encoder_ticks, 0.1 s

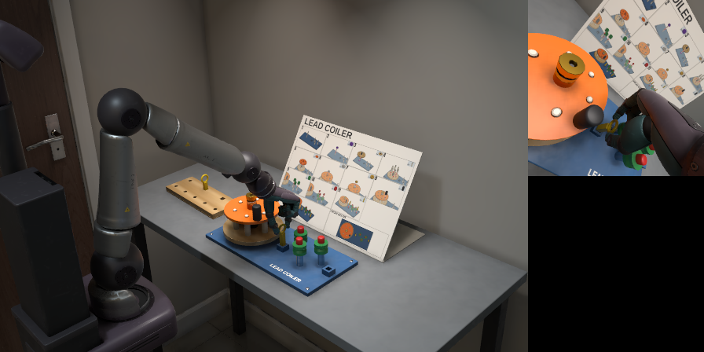R joints 10 11 1 116 5 18 -18, 512 -54 884, -2 -12 -99, 100 6 -2, 15, tips 14 26 125, 15 67 126, 7 45 63, -10 43 56, -22 42 51. Torso joints 543. Base. Camera -456 -1109 1733, 59 68 -44, 74 -67 -5
2157,2170,2062,3365,2103,2247,1841,15,14,26,125,15,67,126,7,45,63,-10,43,56,-22,42,51,543,0,0,2048

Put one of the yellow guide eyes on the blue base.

2028,2152,1951,3363,1938,2262,2089,20,14,22,124,15,71,126,7,45,63,-11,42,56,-21,41,51,543,0,0,2048
